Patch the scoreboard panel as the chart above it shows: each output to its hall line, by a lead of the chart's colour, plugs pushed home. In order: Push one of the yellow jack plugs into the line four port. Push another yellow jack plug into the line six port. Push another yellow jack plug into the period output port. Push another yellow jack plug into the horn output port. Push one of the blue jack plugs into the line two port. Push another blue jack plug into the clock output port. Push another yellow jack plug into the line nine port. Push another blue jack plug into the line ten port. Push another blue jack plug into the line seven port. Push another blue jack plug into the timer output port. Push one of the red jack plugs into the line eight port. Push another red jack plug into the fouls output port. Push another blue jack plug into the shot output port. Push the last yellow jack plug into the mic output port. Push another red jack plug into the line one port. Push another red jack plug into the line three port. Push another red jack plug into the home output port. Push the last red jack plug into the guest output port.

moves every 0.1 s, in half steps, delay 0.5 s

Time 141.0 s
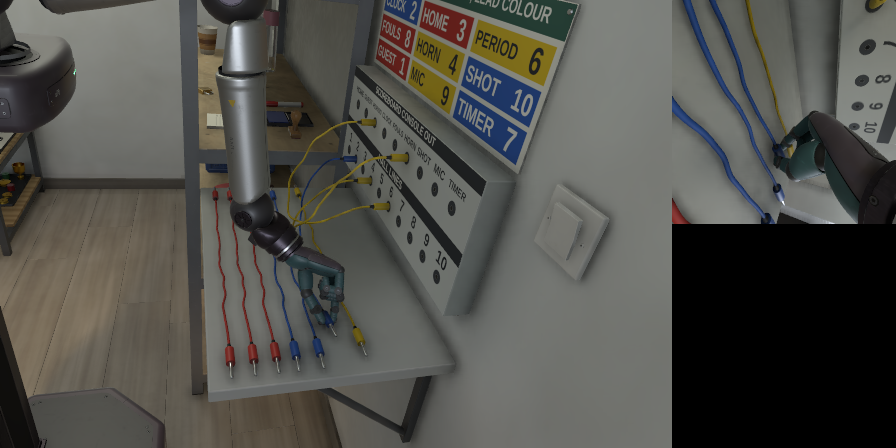C530 R519645414527577442591500542000t515536624i516559627m507544564r490541557l478541552e470514432

R443394546486460520500t503525490i503475488m500500501r500501500l500500501e441378514
R452394558486458520500t504527488i503471486
R466396571486458518500t507530487i502469484
R476398582486458518500t509533485i504466482
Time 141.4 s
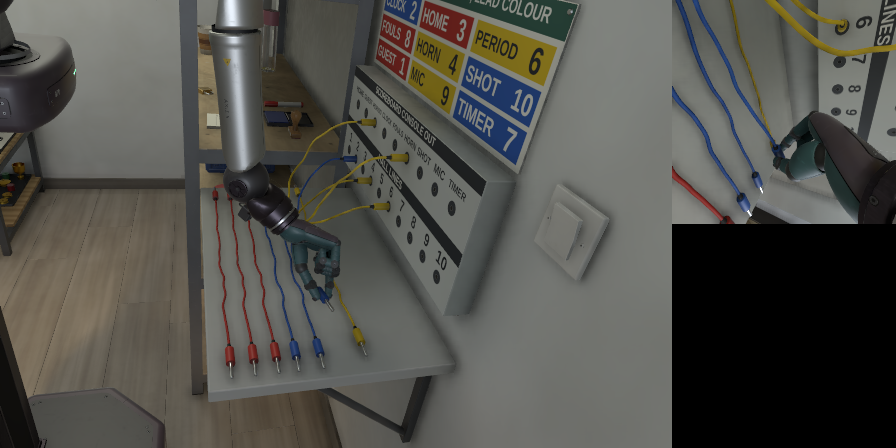C530 R513629416528576442585508551002t515534625i517558627m507545562r490542556l478542550e465495433

R486402589487458516500t509535483i506466481
R491406594488456513500t507529488i505473487m500500499
R500414599487456511500t505520493i503481492r500500499l500500499
R506422603488454509500t505518494i503483494
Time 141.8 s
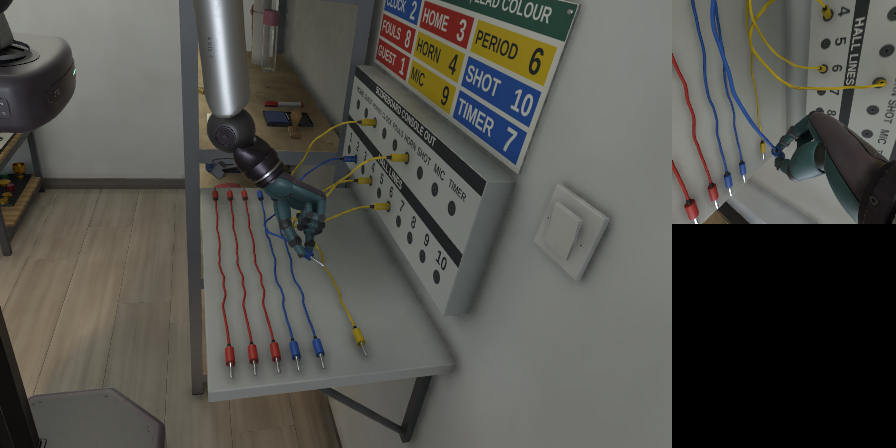C530 R504611424533575443570522568001t512535624i518557626m507545563r490543556l478542551e454475436

R514430608488454507500
R519438609489454504500t502518494l501500500
R528450609491454504500t500518494i502481493
R531460608492454501500t500519493i501479491m500500501
